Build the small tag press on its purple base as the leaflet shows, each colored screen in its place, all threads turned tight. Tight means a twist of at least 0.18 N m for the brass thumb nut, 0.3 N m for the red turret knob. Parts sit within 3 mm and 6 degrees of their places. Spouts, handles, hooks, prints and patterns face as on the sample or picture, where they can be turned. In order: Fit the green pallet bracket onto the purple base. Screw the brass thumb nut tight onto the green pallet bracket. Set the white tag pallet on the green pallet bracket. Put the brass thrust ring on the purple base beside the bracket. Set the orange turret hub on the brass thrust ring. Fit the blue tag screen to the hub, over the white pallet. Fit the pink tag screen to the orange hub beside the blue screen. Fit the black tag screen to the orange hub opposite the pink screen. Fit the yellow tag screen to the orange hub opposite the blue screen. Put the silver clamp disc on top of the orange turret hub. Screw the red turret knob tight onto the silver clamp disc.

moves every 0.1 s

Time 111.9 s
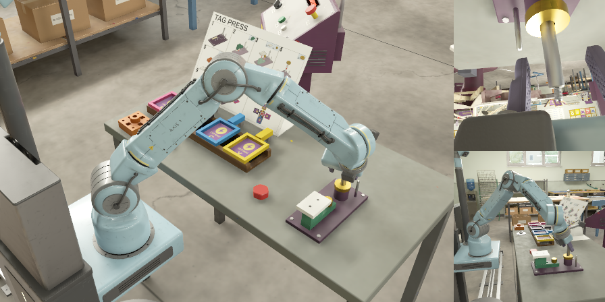C538 R582710500524587544412500548053e497634497

R489448506497496501500
R481452511497495502500
R474456515496494502497
R465466520496494502500
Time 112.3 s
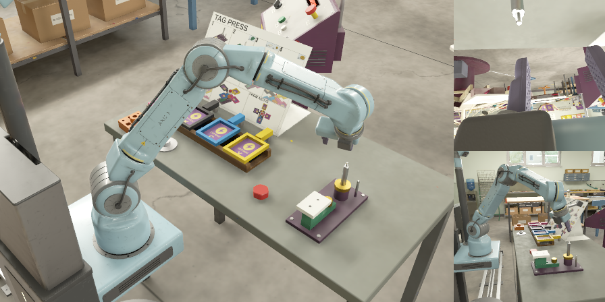C538 R575689505519589541409500541050e487625499

R459477524496494502500
R456488526496494502500
R453496528496494501500
R452500528497495501500
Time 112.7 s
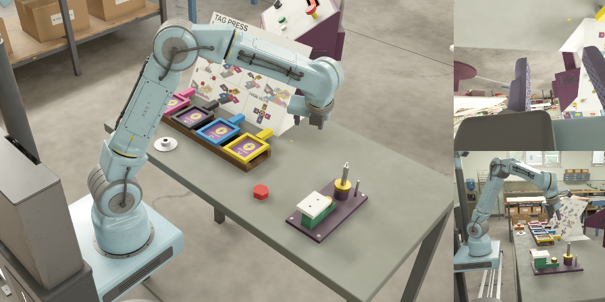C538 R555682516513592537406501533050e469615501

R453501528497495502500
R454501528496495502500
R453501528496495501500
R452501528496494501500
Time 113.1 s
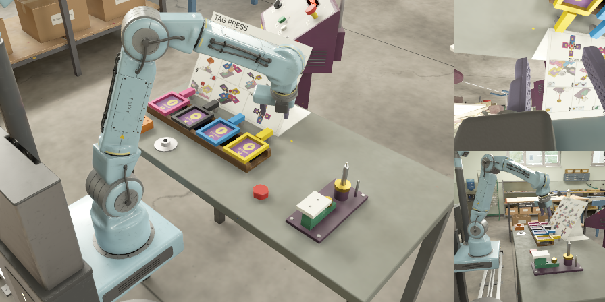C538 R534683529509594533403501526050e453609500

R453501527496495502500
R454501527497495502500
R453500528497495501500
R453501528496495501500
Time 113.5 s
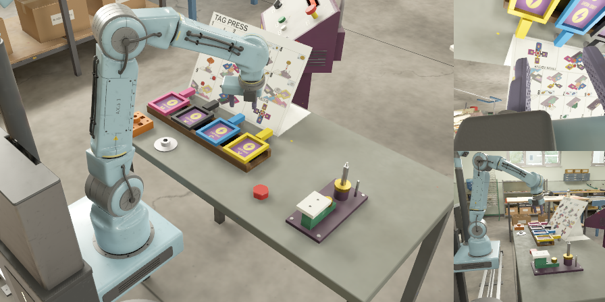C538 R514683542505596528402500518050e441606495

R452501528496494501500
R452501528496494501500
R452500528496495500500
R453501528496495500500
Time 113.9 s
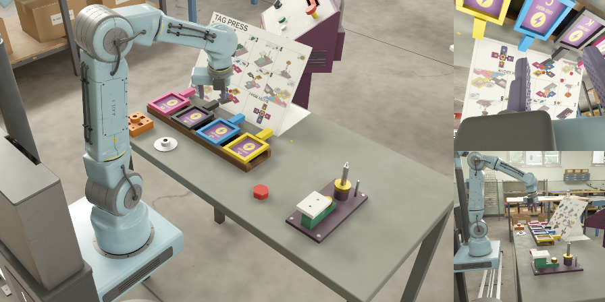C538 R493684554503597522400501510050e435605491

R454501527497495501500
R453501528497495501500
R453500528496494500500
R453501528496494500500
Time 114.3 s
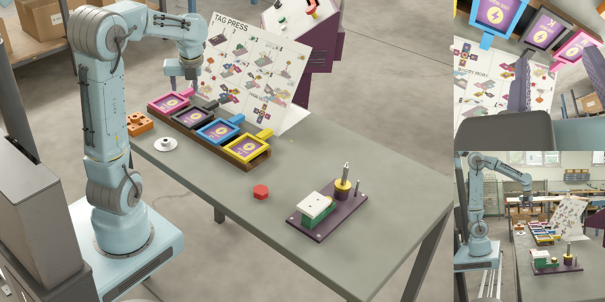C538 R472684567501599517400501502050e432605492

R453501528496495500500
R453501528497495500500
R454502528497495500500
R456507526496494500500
